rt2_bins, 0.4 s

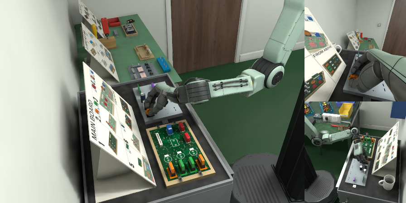R 673 111 37, 58 -5 -81, 12 -98 14, 19, tips 20 37 149, 31 75 150, 8 75 150, -14 48 80. Camera 639 934 710, 2 -79 -61, -100 3 -8

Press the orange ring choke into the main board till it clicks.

0 128 128 124 128 128 128 218 128 130 128 128 127 127 128 126 128 128 128 128
